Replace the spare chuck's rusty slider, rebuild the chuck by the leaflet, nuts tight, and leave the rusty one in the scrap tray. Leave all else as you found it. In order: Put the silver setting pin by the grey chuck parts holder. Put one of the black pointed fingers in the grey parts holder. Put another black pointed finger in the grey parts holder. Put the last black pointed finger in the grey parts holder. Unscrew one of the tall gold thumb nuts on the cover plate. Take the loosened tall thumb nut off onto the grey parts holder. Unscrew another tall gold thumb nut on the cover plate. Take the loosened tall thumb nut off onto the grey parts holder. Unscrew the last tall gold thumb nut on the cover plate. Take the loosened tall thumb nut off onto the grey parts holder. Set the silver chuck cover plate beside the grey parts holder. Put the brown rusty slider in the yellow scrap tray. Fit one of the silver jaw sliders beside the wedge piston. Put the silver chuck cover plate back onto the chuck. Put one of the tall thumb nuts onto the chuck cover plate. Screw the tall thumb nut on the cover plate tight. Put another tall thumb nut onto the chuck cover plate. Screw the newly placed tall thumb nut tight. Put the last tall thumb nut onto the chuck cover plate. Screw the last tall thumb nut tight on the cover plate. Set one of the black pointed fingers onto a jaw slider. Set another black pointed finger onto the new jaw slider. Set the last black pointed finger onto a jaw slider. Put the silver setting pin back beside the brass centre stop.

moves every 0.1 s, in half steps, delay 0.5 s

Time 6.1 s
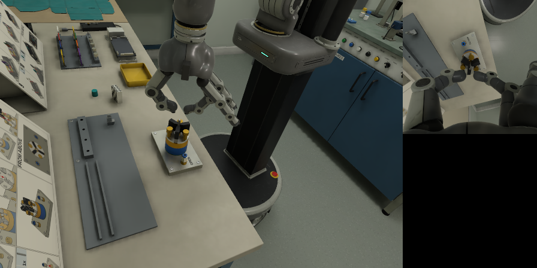C541 R502592371500600500600500500014t500480658i530625657m500517660r470625657e535468447

R502526500
R502520500
R500516500
R500510500
hold
hold
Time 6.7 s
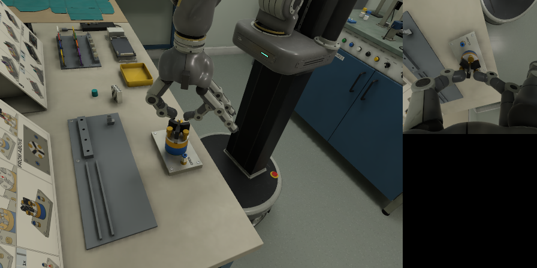C541 R502597371500600500600500499014t500480658i530625657m500517660r470625657e533470445

R500500500500500502500
R500500500
hold
hold
hold
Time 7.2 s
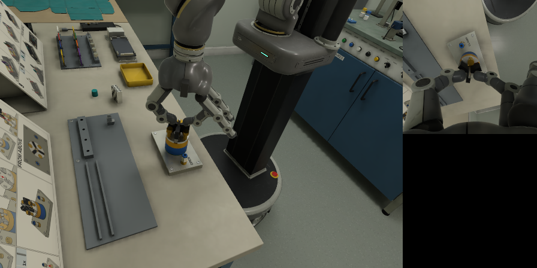C541 R502601371500600500600500499014t500480658i530625657m500517660r470625657e532471443

Rt500505500m500495500
hold
Rt500505500m500495500
Rt500504500m500494500
Rt500504500m500495500
Rt500499500m500498499
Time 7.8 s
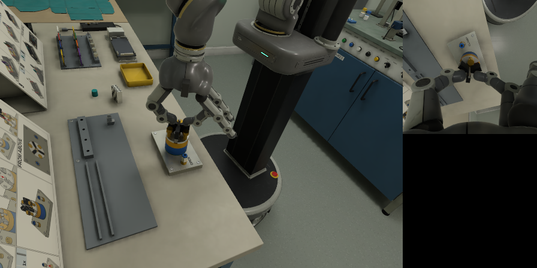C541 R502601371499600500600501499014t500480658i530625657m500517660r470625657e532471443

Rt500501498i500497503m500496497r500497503
Rt500503497i500493506m500494495r500493506
R500490500m500493495
R500470500t500505498i500492506r500492506
R500456500i500492506m500493497r500492506
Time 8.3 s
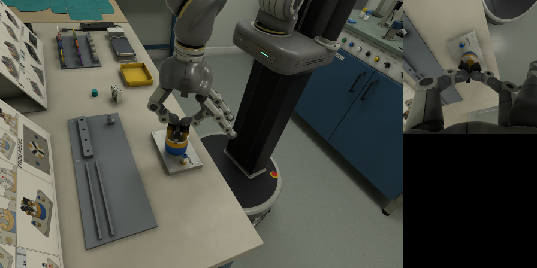C541 R502601371499600500600501499002t500485658i530625657m500511661r470625657e532471443

R500452500t500504498i500492506r500492506
R496452498i500492505r500492505
R488458497i500492505r500492505
R465472493i500492505r500492505
R433492485i500492505r500492505
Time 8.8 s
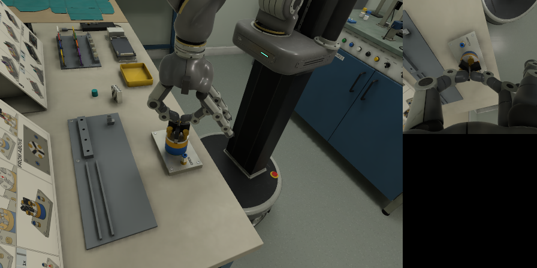C541 R502598371499600500600501500001t500486657i530618663m500510659r470618663e533470444

R408514479i500492504r500492504
R400526477
R400534477
R400540477i500496501r500496501
R402546477
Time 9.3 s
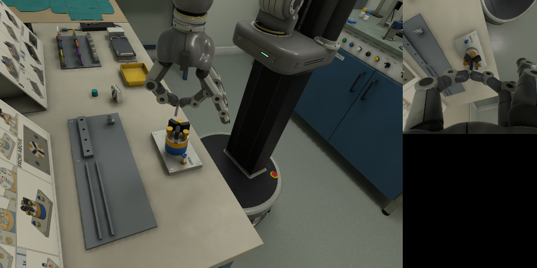C541 R499586370499600500600501500001t500486657i530606671m500510660r470606671e535467448

R406550477
R414554480
R427560483
R449556488
R477542492
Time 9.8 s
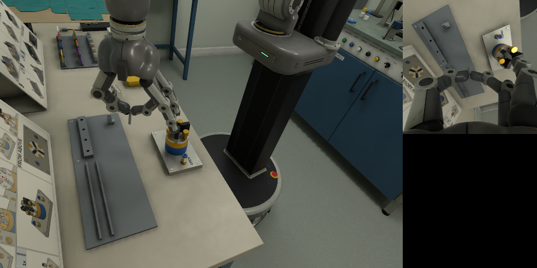C541 R472593364500600501600500499001t500486657i530597675m500510660r470597675e519482439

R496524496
hold
hold
hold
hold
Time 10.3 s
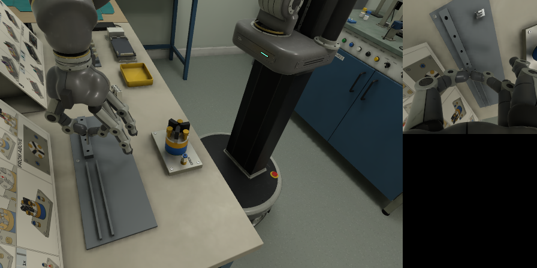C541 R451608360501600501600499499001t500486657i530594676m500510660r470594676e507503431

R500500500
hold
hold
R500500502500500494500
R500500504499500488500
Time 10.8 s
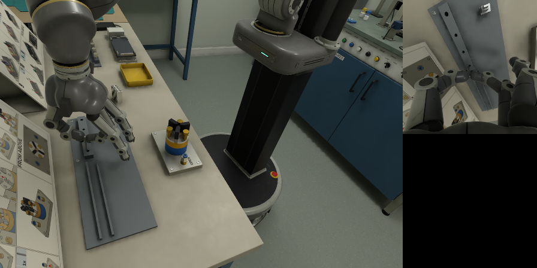C541 R450612359500600500600500499001t500486657i530594676m500510660r470594676e506505431

R498502504499500488500
R500504502499500492500
R502506500
R500508500
hold
R500504502
hold
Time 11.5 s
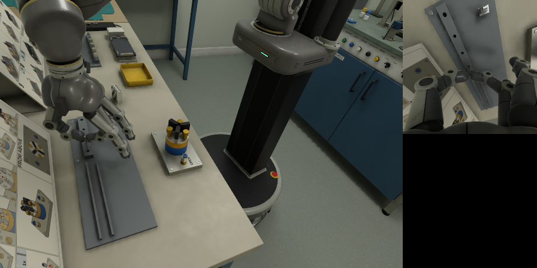C541 R450612360507600500600493499001t500486657i530594676m500510660r470594676e504508431

hold
hold
hold
hold
R500508500
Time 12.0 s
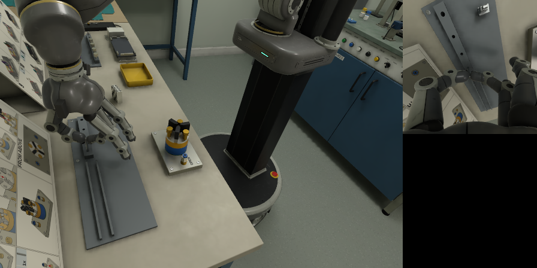C541 R450614360507600500600493499001t500486657i530594676m500510660r470594676e504509431

R500516498
hold
R500502500
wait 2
Rt500503499m500494497
Rt500501500m500498499
Rt500499500m500501500
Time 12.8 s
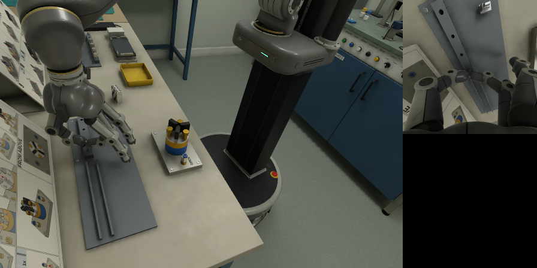C541 R450616359507600500600493500001t500486657i530594676m500510660r470594676e503510431

Rt500498500m500502500
Rt500496500m500503500
Rt500495500m500504500
Rt500493500i500514493m500507500r500514493
Rt500496500i500517491r500517491
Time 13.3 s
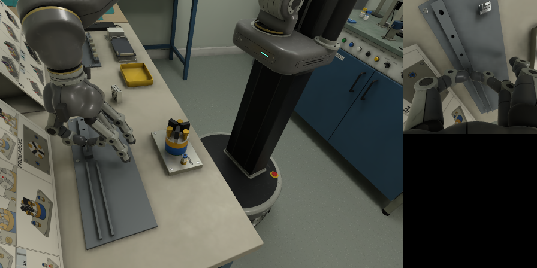C541 R450616360507600500600493499002t500486658i530594676m500511660r470594676e503510431

Ri500521488r500521488
Ri500515490r500515490
Ri500512491r500512491
Ri500508493r500508493
R500496500i500506495r500506495
R500482500
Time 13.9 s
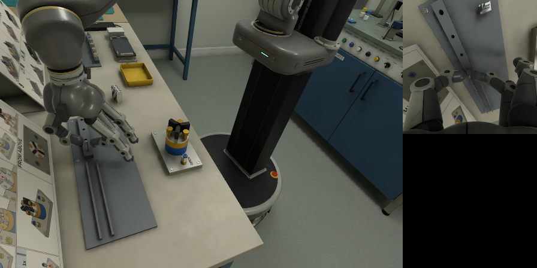C541 R450616360507600500600493499015t500479658i530605671m500518660r470605671e503510431

R500466500
R508462501
R520464505
R541454507500502500500
R559440508500504502500
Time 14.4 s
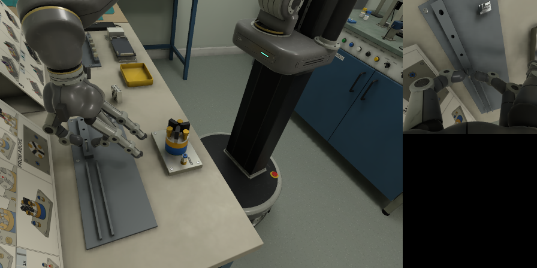C541 R450615360507600500600493499018t500478657i530623658m500519660r470623658e503510431

R573434511500504504500
R579436510502504502500
R581440510502504502500
R583444512502504502500
R589452514502506502500
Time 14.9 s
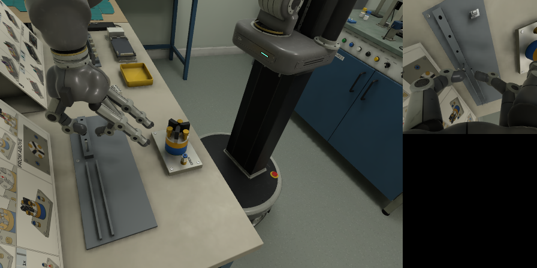C541 R455605360507600499600493499018t500478657i530625657m500519660r470625657e507501434

R591464513502506502500
R589488512502504502500
R583512512500504502500
R563546509
R541570507502502500500
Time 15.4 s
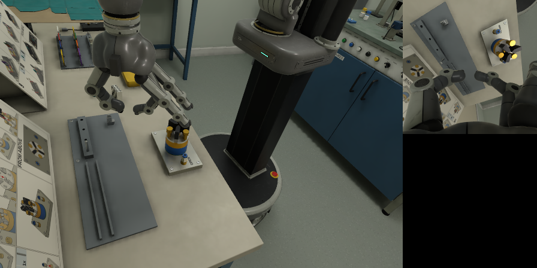C541 R477588363503600499600497495018t500478657i530625657m500519660r470625657e522479441

R520572503
R508558499500500500500
R502538500
R500524502
R500510500
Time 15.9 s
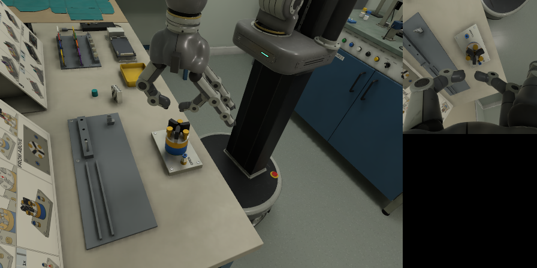C541 R499588366500600499600500490018t500478657i530625657m500519660r470625657e534469445

hold
hold
hold
hold
Rt500505501m500495500
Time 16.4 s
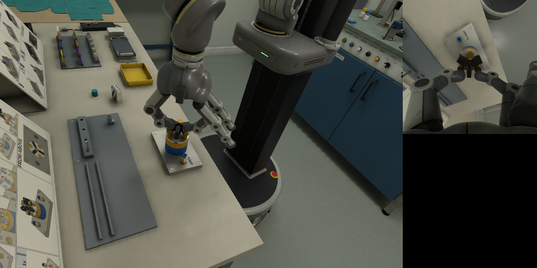C541 R502602367500600500599500490018t500478657i530625657m500519660r470625657e531474440

hold
Rt500505500m500495500
Rt500504500m500495500
Rt500504500m500495500
Rm500495500
Rt500500499m500498499
Rt500502497i500497503m500495496r500497503
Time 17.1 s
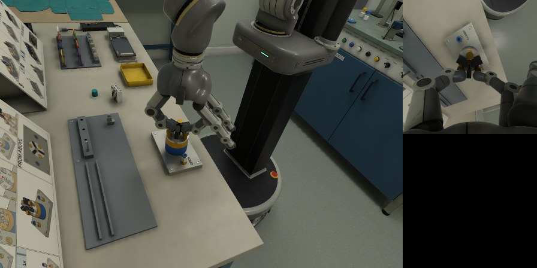C541 R502602367500600500599500490010t500482658i530625657m500516660r470625657e531474440

R500492500i500493506r500493506
R500474500t500503498i500493506m500495497r500493506
R498462500t500503499i500494505m500495498r500494505
R496458496500502500500t500504499i500493505m500494498r500493505
R483472485500506500500t500504498i500493505r500493505
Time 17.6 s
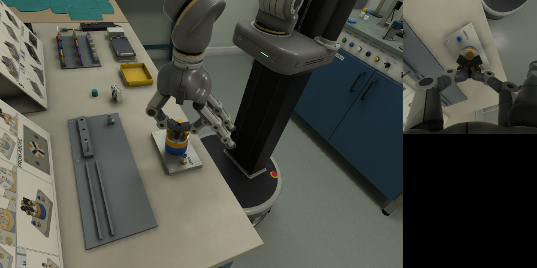C541 R502602367500600500599500490004t500484659i530625657m500512661r470625657e531474440

R464494469500510500500t500505498i500493505m500493497r500493505
R451520455500516500500t500506497i500492505m500492496r500492505e477542456
R440542446500520500500i500492505m500491495r500492505e468558444
R440554442500520500500i500493504m500490495r500493504
R440562444500518500500t500507496i500493504r500493504
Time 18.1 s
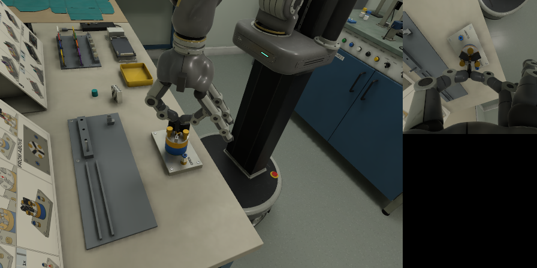C541 R501594366500600500599500488003t500485658i530615665m500511660r470615665e533471443

R446562454500516502500i500494503r500494503
R459560465498514502500i500494503r500494503
R474548478
R489532493i500496502r500496502
R498516500
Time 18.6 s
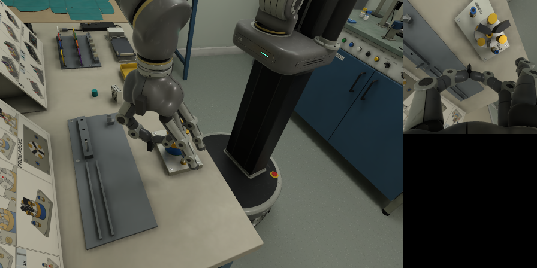C541 R487603352501600501596499472002t500485658i530604672m500511660r470604672e525484431

hold
R500500500
hold
hold
R500500500500502500500
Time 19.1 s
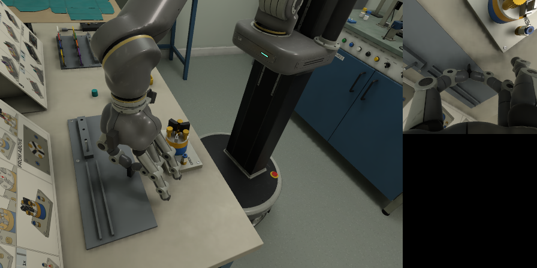C541 R479616346500600501594500465002t500485658i530597676m500511660r470597676e519499422

hold
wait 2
R500506500500500498500
R500514500
hold
hold
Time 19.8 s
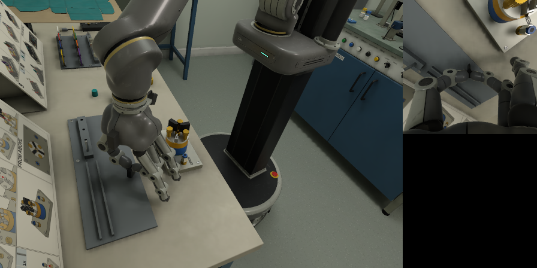C541 R479617346500600500593500464002t500485658i530596676m500511660r470596676e519499422

R500502500
hold
hold
Rt500505497i500499500m500492496r500499500
Rt500502499m500497499
Rt500499500i500501500m500501500r500501500
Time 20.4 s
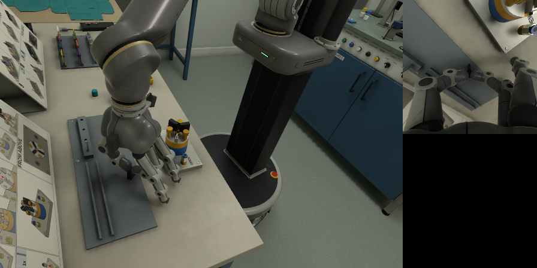C541 R479618346501600500593499464002t500485658i530596676m500511660r470596676e518500421

Rt500498500i500501500m500502500r500501500
Rt500496500m500504500
Rt500495500m500505500
Rt500494500i500514492m500508500r500514492
Rt500496500i500517490m500506500r500517490
Ri500516490r500516490
Ri500516489r500516489
Ri500513490r500513490
hold
